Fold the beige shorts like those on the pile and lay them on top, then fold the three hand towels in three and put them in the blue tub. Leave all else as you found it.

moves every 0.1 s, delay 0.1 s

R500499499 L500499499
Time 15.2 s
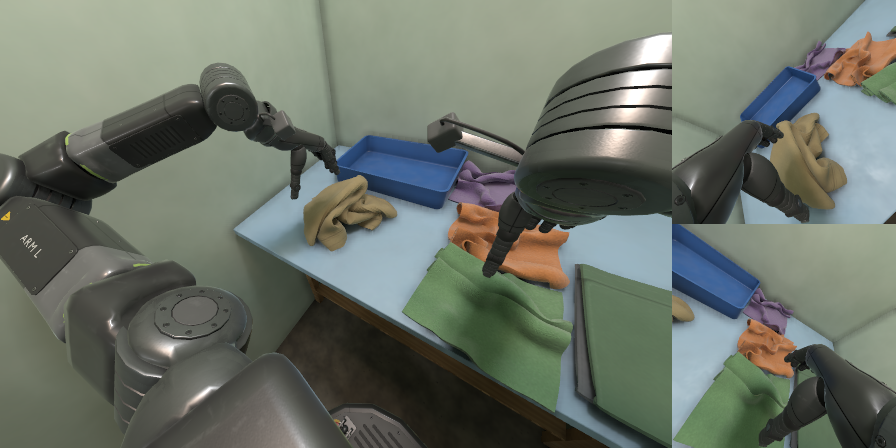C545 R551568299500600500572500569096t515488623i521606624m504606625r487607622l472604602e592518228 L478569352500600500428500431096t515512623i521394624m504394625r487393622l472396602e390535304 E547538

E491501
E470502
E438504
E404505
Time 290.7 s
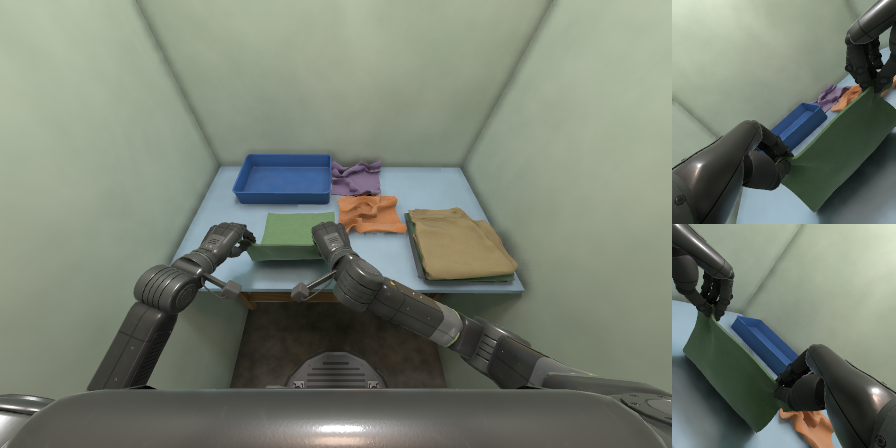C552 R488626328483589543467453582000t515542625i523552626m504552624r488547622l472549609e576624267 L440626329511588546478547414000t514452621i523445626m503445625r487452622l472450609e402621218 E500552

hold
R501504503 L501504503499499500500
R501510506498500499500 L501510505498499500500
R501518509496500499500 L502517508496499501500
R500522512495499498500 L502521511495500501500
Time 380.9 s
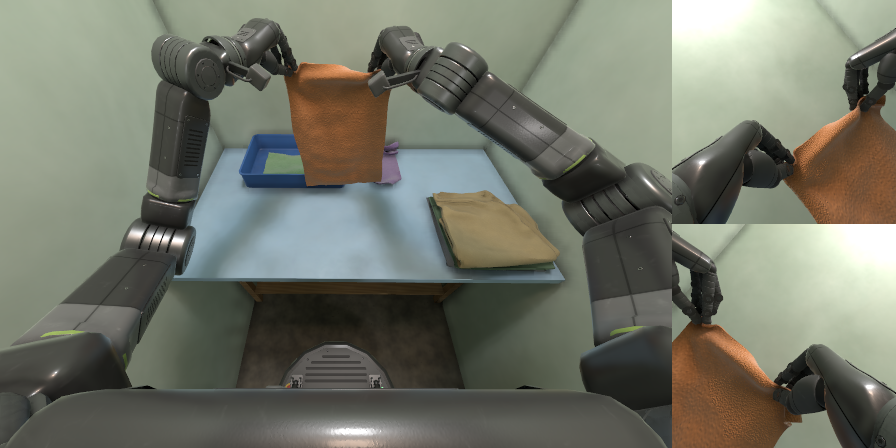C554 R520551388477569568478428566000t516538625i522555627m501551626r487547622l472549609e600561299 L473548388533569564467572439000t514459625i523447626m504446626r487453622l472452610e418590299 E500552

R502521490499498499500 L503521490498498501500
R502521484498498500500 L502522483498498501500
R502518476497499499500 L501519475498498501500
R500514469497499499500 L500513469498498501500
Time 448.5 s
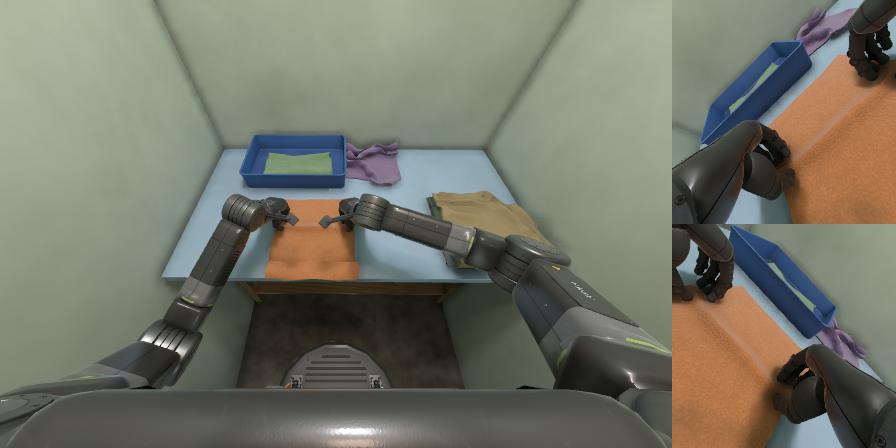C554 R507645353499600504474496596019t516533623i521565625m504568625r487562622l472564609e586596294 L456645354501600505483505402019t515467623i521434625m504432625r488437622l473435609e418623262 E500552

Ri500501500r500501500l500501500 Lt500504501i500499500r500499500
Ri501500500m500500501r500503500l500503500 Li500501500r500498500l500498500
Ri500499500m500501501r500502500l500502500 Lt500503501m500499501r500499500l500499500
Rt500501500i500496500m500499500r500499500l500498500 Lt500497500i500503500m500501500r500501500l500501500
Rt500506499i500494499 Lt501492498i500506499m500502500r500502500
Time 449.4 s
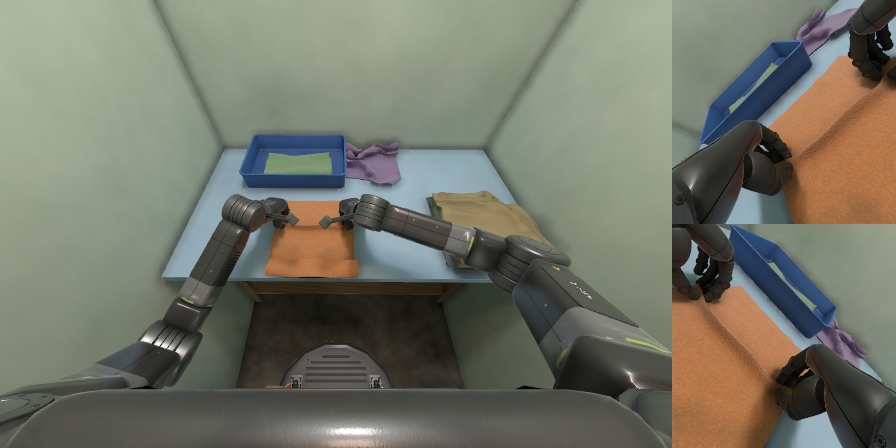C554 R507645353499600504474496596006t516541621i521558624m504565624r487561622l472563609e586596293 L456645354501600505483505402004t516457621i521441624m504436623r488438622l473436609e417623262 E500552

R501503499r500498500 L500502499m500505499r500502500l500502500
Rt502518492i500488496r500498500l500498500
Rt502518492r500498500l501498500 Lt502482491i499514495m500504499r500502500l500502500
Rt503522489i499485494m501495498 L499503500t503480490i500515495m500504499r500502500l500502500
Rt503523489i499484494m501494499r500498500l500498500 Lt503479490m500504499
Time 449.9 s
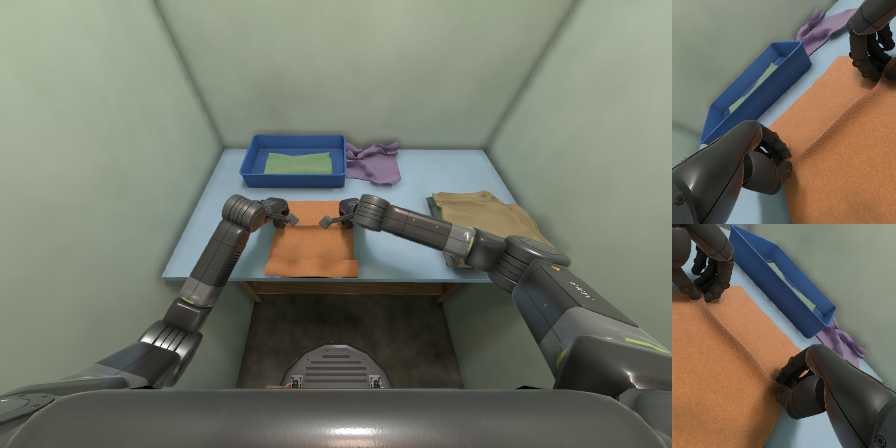C554 R507645353499600505474495596003t516542621i522558624m504562623r487558622l472560609e586596294 L456645354501600505483505402000t516456621i520441624m504441623r488441622l473439609e417623262 E500552

Li500516495m500504499r500502500l500502500
Ri499483494 Lt502478489i499516494m500504499r500502500
Rt502524488i498482493m500493498r500498500l500498500 L500503499i498517494m500505499l500502500
L500503499t502477488r500502500
Rt502525488 L500502499i498518493l500502500
Rr500499500 Lm501505498
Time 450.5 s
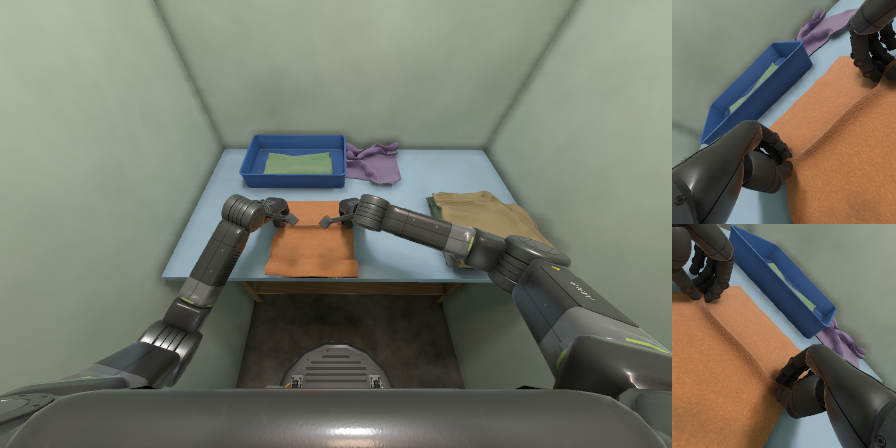C554 R507645353499600505474495596002t516542622i521558625m505560624r487556622l472557609e586596294 L456645354501600505483505402000t516456621i521441625m504443624r488444622l473442609e417623262 E500552

Rt503525487i499481493m500493497l500499500 Lr500501500
Rt503525487r500499500
Rt502526487 L499503500
Rr500498500
Rm500492497l500499500 Lt503476488
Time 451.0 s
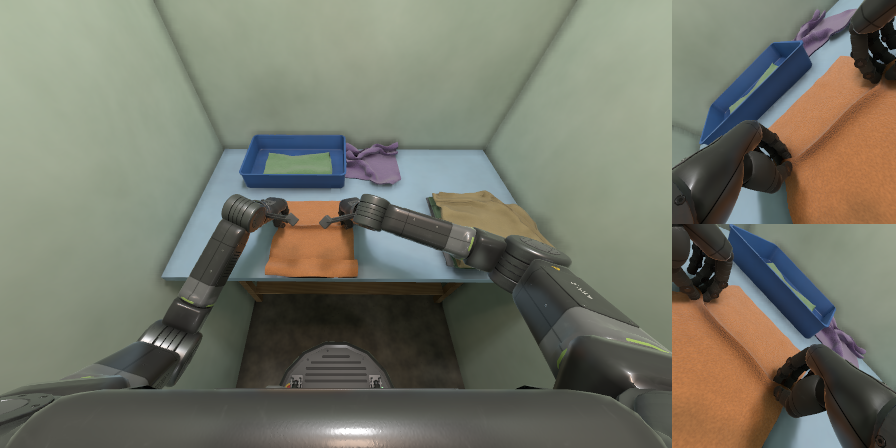C554 R507645353499600505474495596002t518542622i525557626m504560624r487554622l472556609e586596294 L456645354501600505483505402000t516456621i520441625m504443624r488446622l473443609e417623262 E500552

R500502499 L499501499
R500496499501500500500 L499495499500500500500
R500487499502500500500t501527486i495481492 L499486499502500500500i500519493m500506498l500501500
R500475499503500501500 L499474498503500499500r500501500
R500466498504499501500i494481492 L499465497505500499500
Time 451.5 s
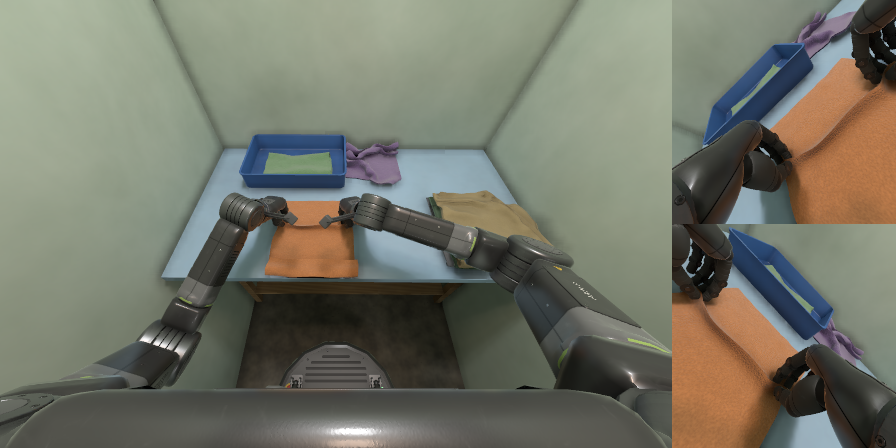C554 R508642352499600506474494596001t518542622i527557626m504560625r487553622l472555609e587595293 L456642353501600506483506402000t516455622i520440625m504442624r488446622l473444609e417623261 E500552

R501462497506499501500r500499500l500499500 L499462496506500499500t503476487i499520492l500501500
R500462496507499501500 L499462495507500499500t503475487m500507497r500501500
R500463496507500502500m500491497e507488503 L498463495507500499500
R499463495507500502500e507488504 L497463494507500499500
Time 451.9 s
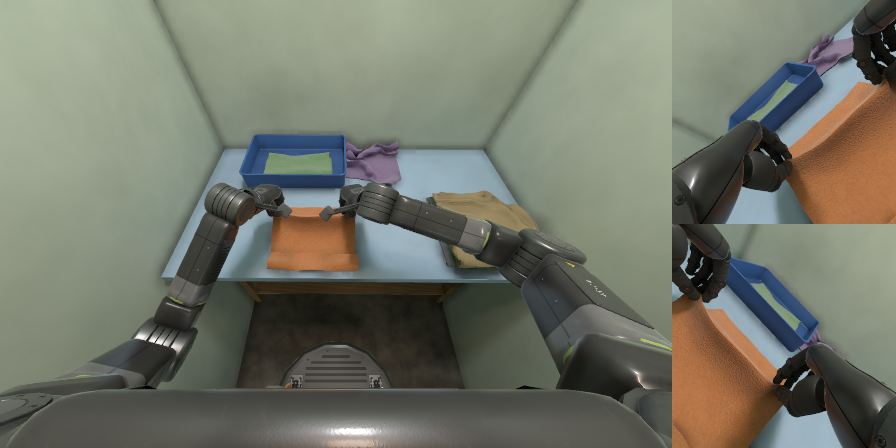C554 R507628352496599514473485595000t515543622i525556626m504560625r487552622l472554609e590592294 L455628352503599515483515403000t516455622i520441626m504443624r488447622l473445609e415622263 E500552

R499463495508499502500i495481492e506489503 L497463494508500499500m501507497
R498464494508499502500t504527486e505492502 L497464494508500498500i500521492
R498463494508499503500e504491503 L497463495508500498500l500501500
R497464495508499503500m501491496r500499500l501499500 L497464495508500499500
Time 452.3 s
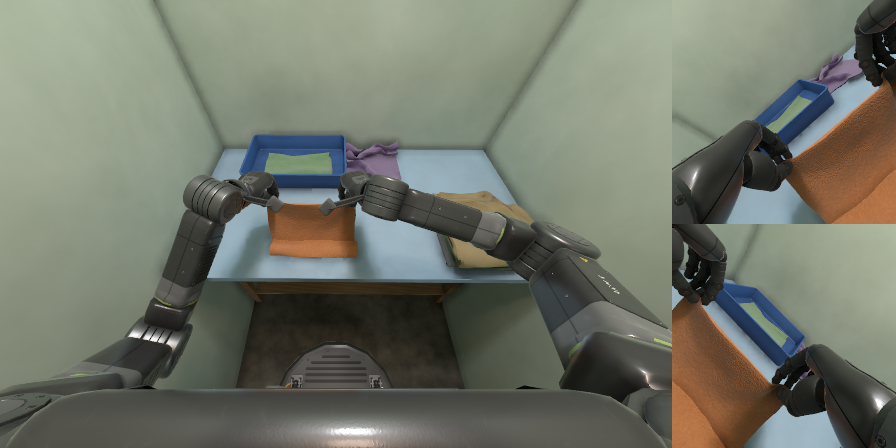C554 R507614351493597524473475593000t515544622i527555626m504559625r487552622l472554609e592588295 L454613351505597525484525405000t517455622i523441626m504443624r488447622l473445609e413621264 E500552

R497465497507500502500 L497465496507500499500t502475487r500501500
R496465498506500501500 L495464498507500499500m500507497
R494465501506500501500 L494464502506500499500
R493465505505500501500 L493466505505500499500t501475486r500501500l500501500
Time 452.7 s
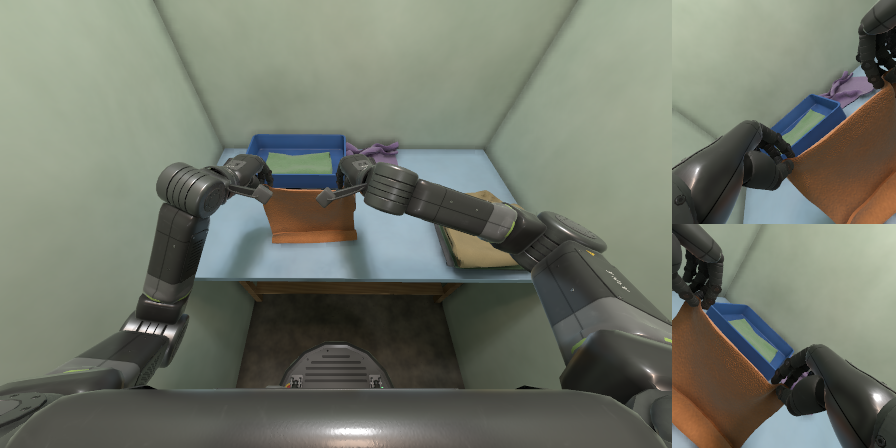C554 R505600350491594533474465590000t515545622i528554625m504560625r487551622l473553609e592584297 L453599350506594535484535408000t518454622i526442626m504444624r488448622l473446609e412618267 E500552

R491465509505500502500e491484511 L491465509505500499500
R491465512505500502500 L490466512505500499500t501474486
R489467515505499501500 L489467515505500499500
R489469516504500501500 L489468517504500499500
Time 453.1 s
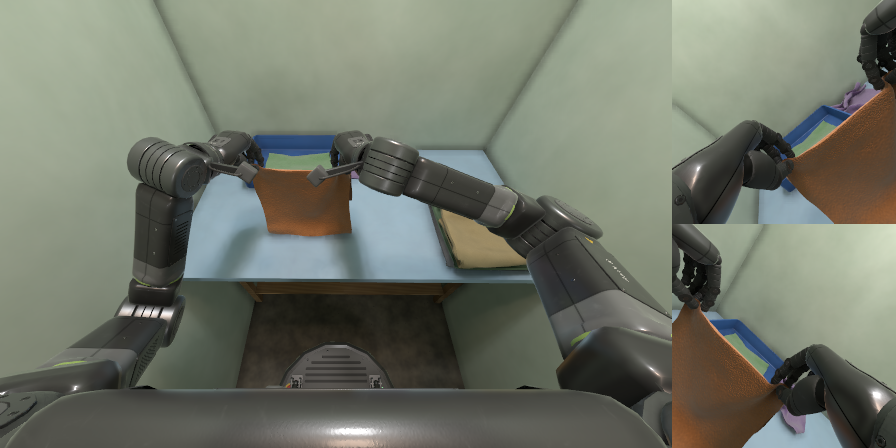C554 R501587355489591540475458587000t515545622i528554626m504560625r487551622l473553609e588579301 L449586355507591541485541410000t518454622i526442626m503445624r488449622l473447609e411613274 E500552

R489470517504500501500 L488470517504500500500
R489472518504500501500 L488472518504500500500
R489473519504500501500 L489474519504500500500i494521491
R490475520503500501500 L490476520504500499500
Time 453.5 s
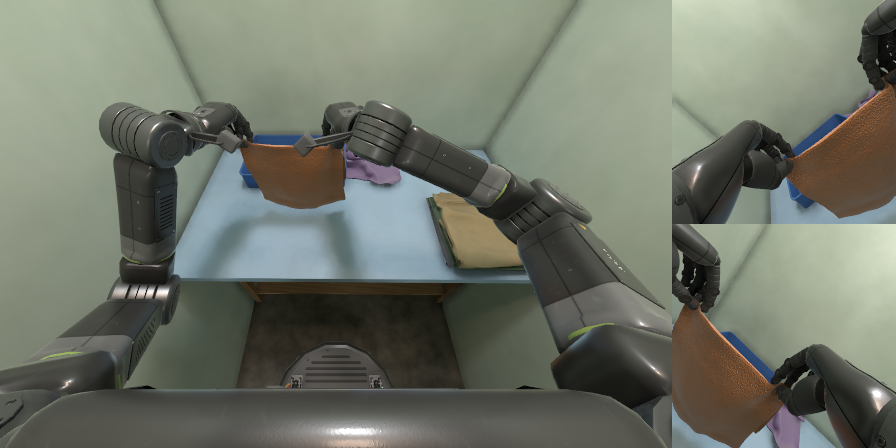C554 R497576362488589544475454585000t515545622i528554625m504560625r487551622l473553609e583574306 L444575362508589545485546412000t518454622i526442626m503445624r488449622l473447609e409607281 E500552

R491478522503500501500e488486508 L490479522504500499500
R490478525503500501500e487485508 L490479525
R490480526503500501500e486487507 L490481527503500500500
R490481528503500501500e485489506 L490482528503500500500
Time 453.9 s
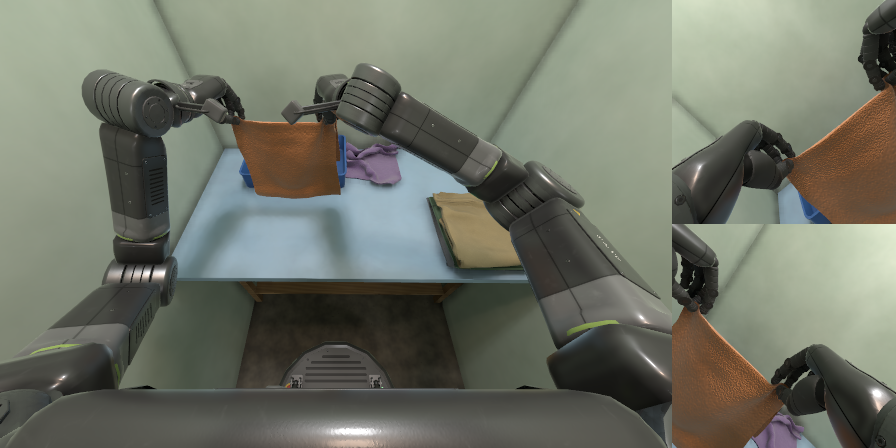C554 R492567372487587547475451584000t515545622i528554625m504560625r487551622l473553609e577568309 L440567372509587549485549414000t519454622i526442626m503445624r488449622l473447609e409601287 E500552

R491484526503500501500e485490505 L491486526503500500500
R493487523 L493487523
R495490517502500501500 L495491517502499500500
R497493512 L497494511
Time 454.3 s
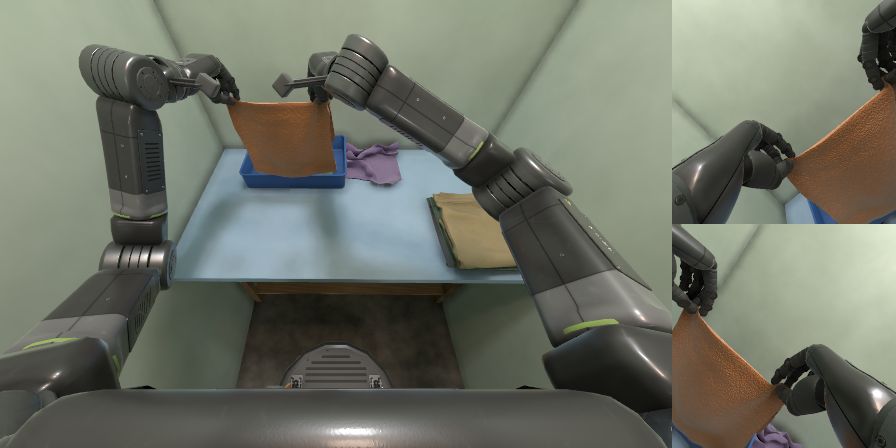C554 R489561382486586550476449582000t515545622i528554625m504560625r487551622l473553609e571563311 L437562382509586551485552416000t519454622i526442626m503445624r488449622l473447609e410595292 E500552

L499496505
R501497501 L500497501
hold
hold
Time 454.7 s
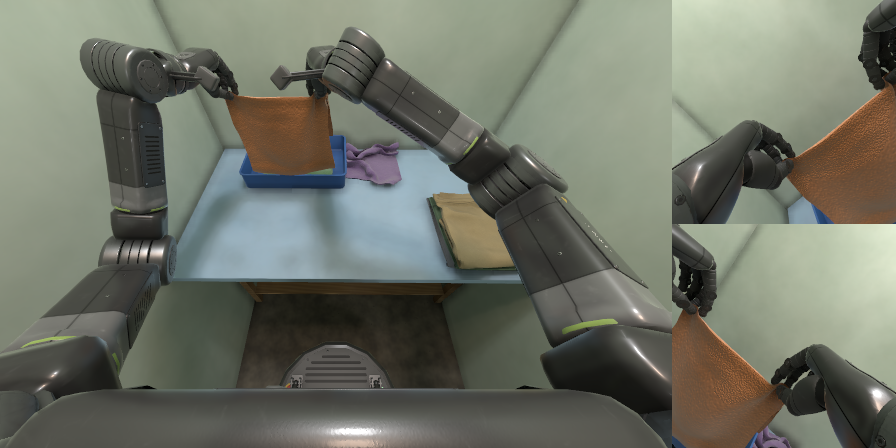C554 R488560385486585550476448582000t515545622i528554625m504560625r487551622l473553609e569562312 L436561385509585552486552416000t519454622i526442626m503445624r488449622l473447609e411593294 E500552

hold
hold
hold
hold
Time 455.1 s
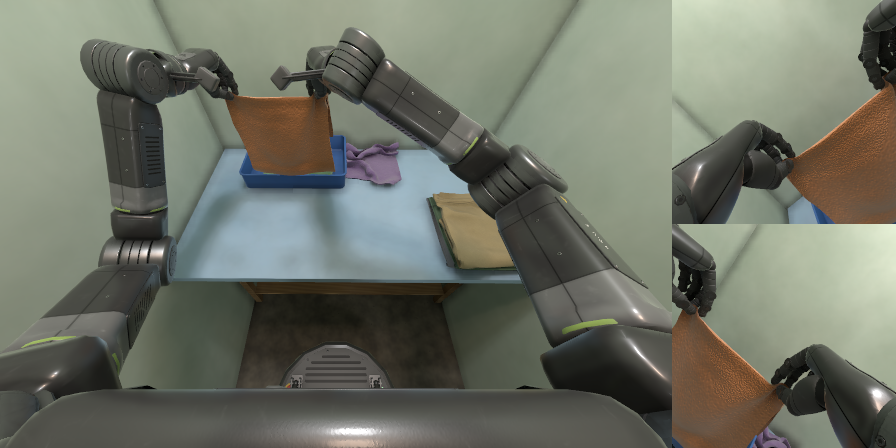C554 R488560385486585550476448582000t515545622i528554625m504560625r487551622l473553609e569562312 L436561385509585552486553416000t519454622i526442626m503445624r488449622l473447609e411593294 E500552

hold
hold
hold
hold
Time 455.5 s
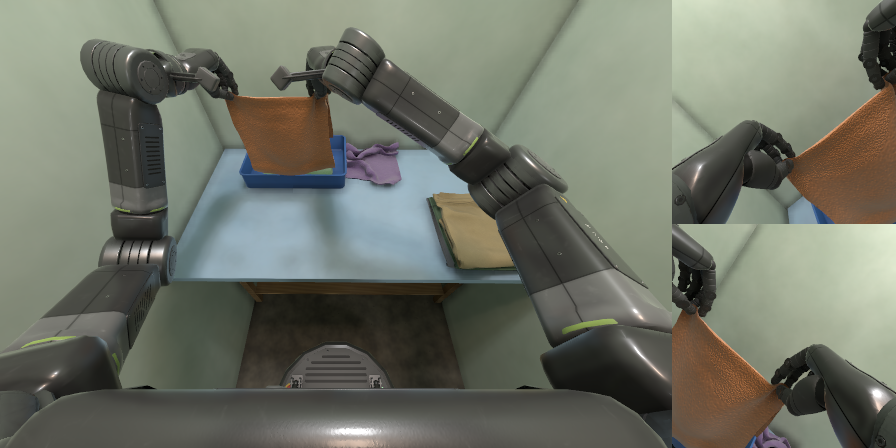C554 R488560385486585550476448582000t515545622i528554625m504560625r487551622l473553609e569562312 L436561385509585552486553416000t519454622i526442626m503445624r488449622l473447609e411593294 E500552

hold
hold
hold
hold
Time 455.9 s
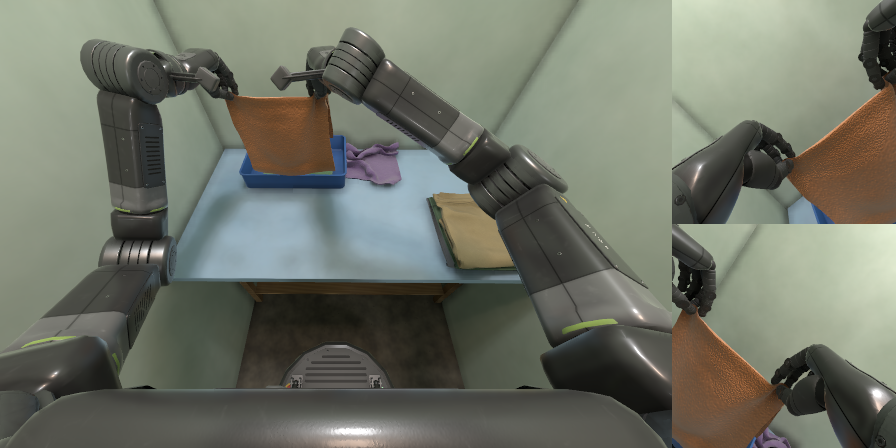C554 R488560385486585550476448582000t515545622i528554625m504560625r487551622l473553609e569562312 L436561385509585552486553416000t519454622i526442626m503445624r488449622l473447609e411593294 E500552

hold
hold
hold
hold
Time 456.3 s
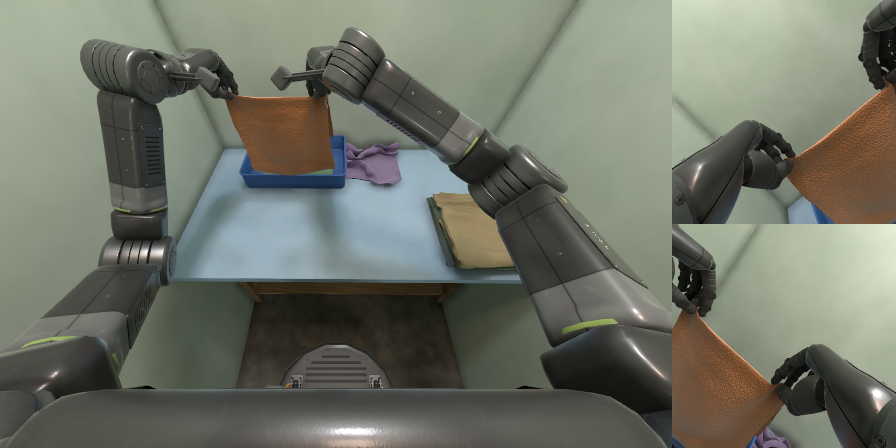C554 R488560385486585550476448582000t515545622i528554625m504560625r487551622l473553609e569562312 L436561385509585552486553416000t519454622i526442626m503445624r488449622l473447609e411593294 E500552

hold
B503500500
B513500500
B527501500
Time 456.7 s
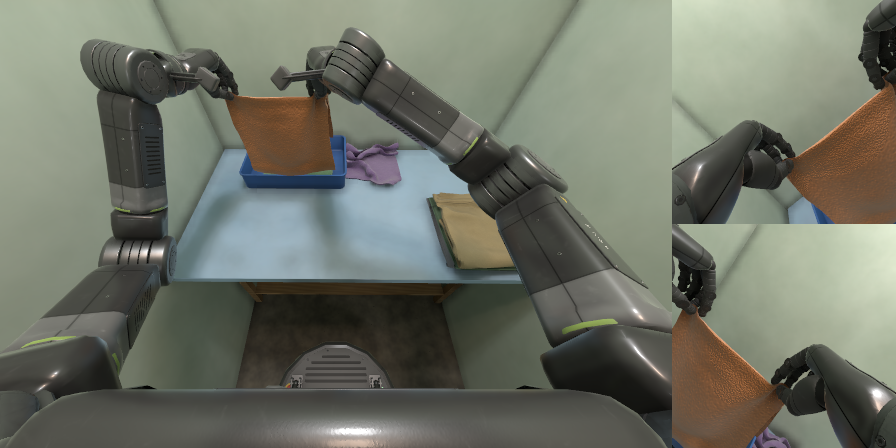C554 R488560385486585551476447582000t515545622i528554625m504560625r487551622l473553609e569562312 L436561385509585552486553416000t519454622i526442626m503445624r488449622l473447609e411593294 E500552

B539502499
B546502499
B548501499
B545501500
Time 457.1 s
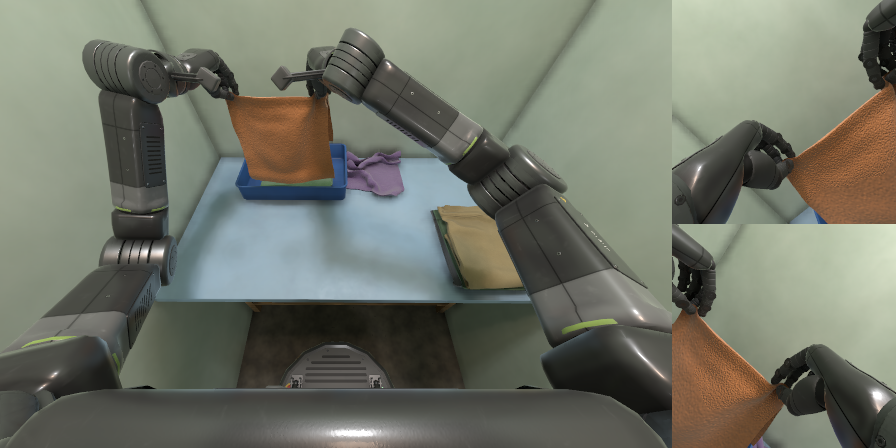C554 R488561385486585550476448582000t515545622i528554625m504560625r487551622l473553609e569563309 L436561385509585552486552416000t519454622i526442626m503445624r488449622l473447609e411593291 E500552

B536501500
B523501500
B509501500
hold
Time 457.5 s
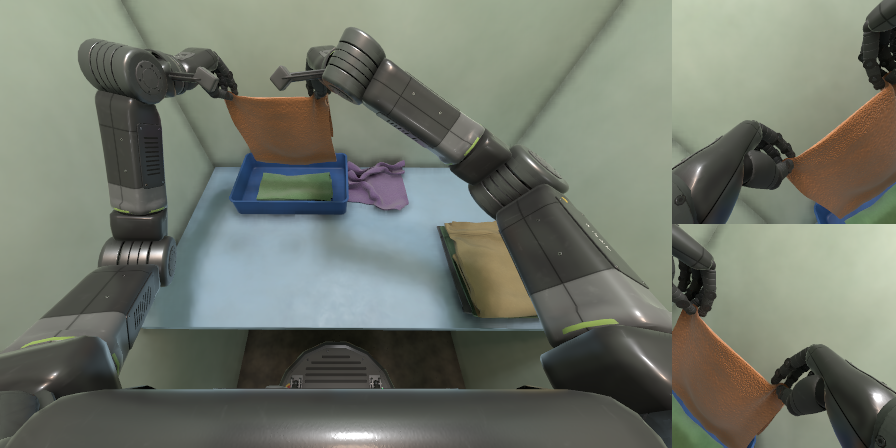C554 R488561383486585550476448582000t515545622i528554625m504560625r487551622l473553609e569562309 L436561383509585552486552416000t519454622i526442626m503444624r488449622l473447609e410593291 E500552

L501497496
hold
hold
hold
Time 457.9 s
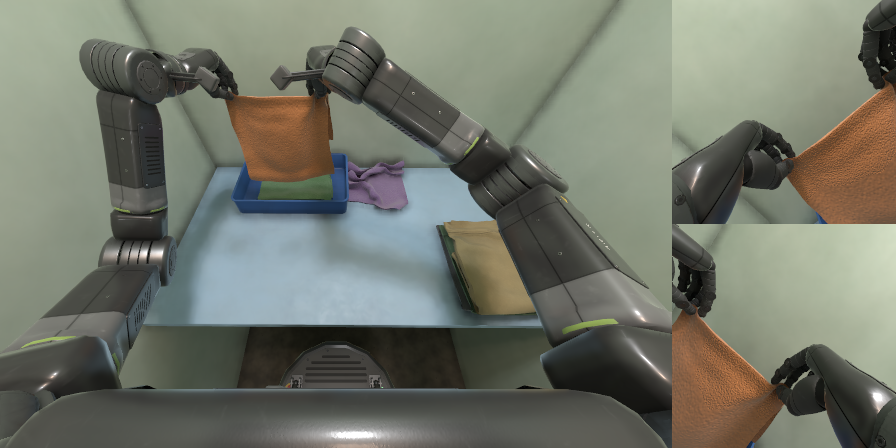C554 R488560385486585551476447582000t515545622i528554625m504560625r487551622l473553609e569562313 L436561385509585552486553416000t519454622i526442626m503445624r488449622l473447609e411593294 E500552

hold
hold
hold
hold
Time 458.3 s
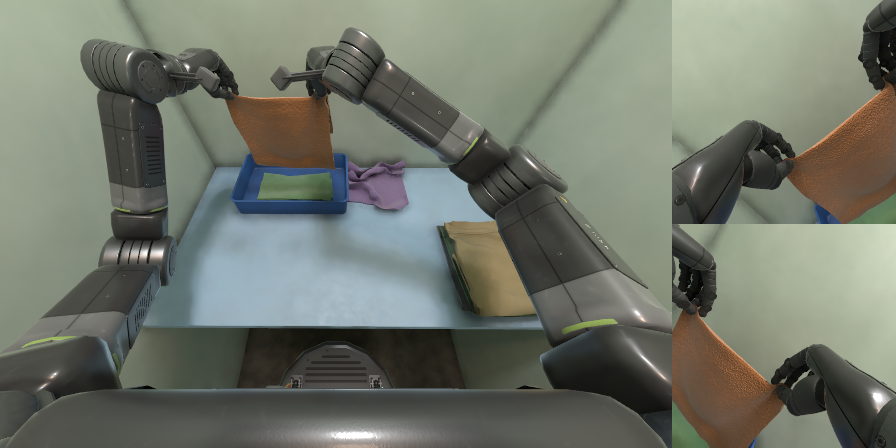C554 R488560385486585550476448582000t515545622i528554625m504560625r487551622l473553609e569562311 L436561385509585552486553416000t519454622i526442626m503444624r488449622l473447609e411593294 E500552

hold
hold
hold
hold
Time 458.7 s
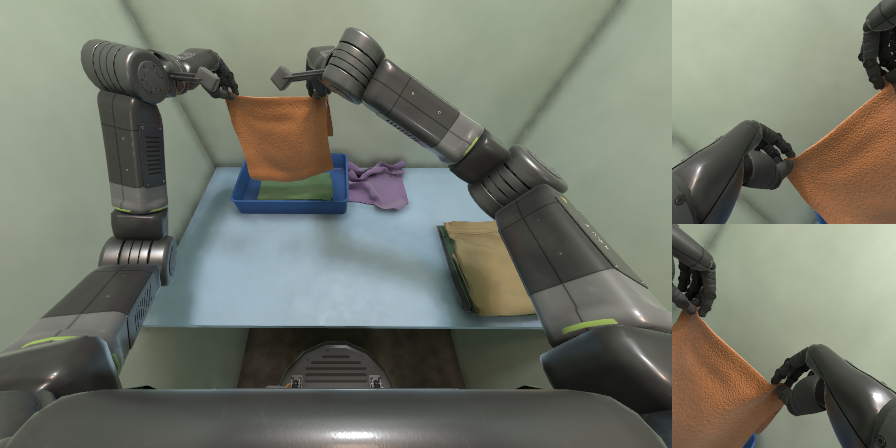C554 R488560385486585550476448582000t515545622i528554625m504560625r487551622l473553609e569562312 L436561385509585552486552416000t519454622i526442626m503445624r488449622l473447609e411593294 E500552

hold
R501499499 L501498499
R501499503 L501498503
R502499509 L501499509501500500500
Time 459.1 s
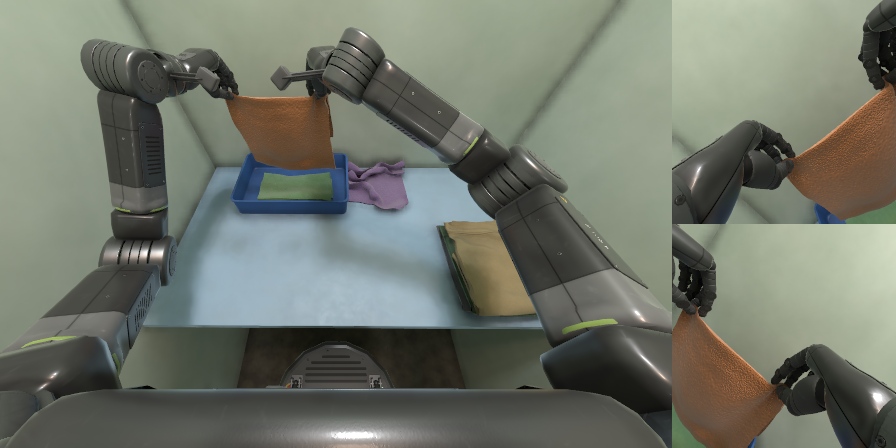C554 R488560385486585550476448582000t515545622i528554625m504560625r487551622l473553609e569562312 L436561385509585552486553416000t519454622i526442626m503445624r488449622l473447609e411593294 E500552

R502500516501500501500 L502500516
R502501521 L502502520501500500500
R502502522502500500500 L502502522
R502502522 L501503522502500500500
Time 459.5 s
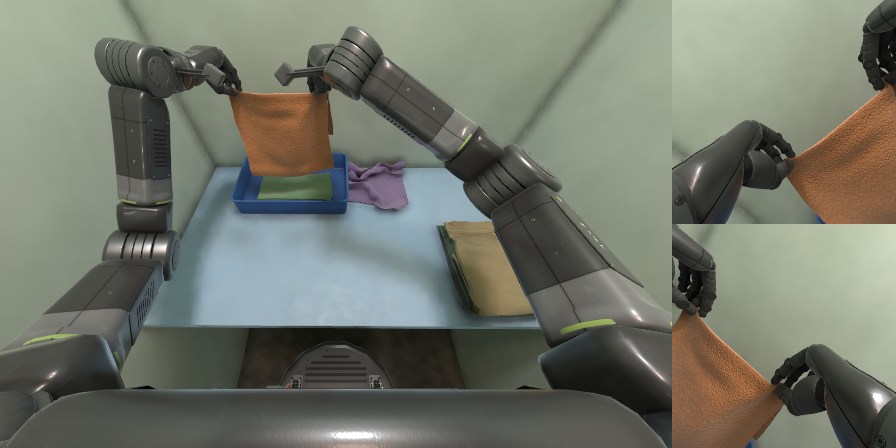C554 R488561392485585551476447581000t515545621i528554625m504560625r487551622l473553609e567562312 L436562392509585553486553417000t519454622i526442626m503445624r488449622l473447609e412591296 E500552

R502503522 L501503521
R502503521501500501500 L501503520
R502504521 L501504520
R501506520 L501506521
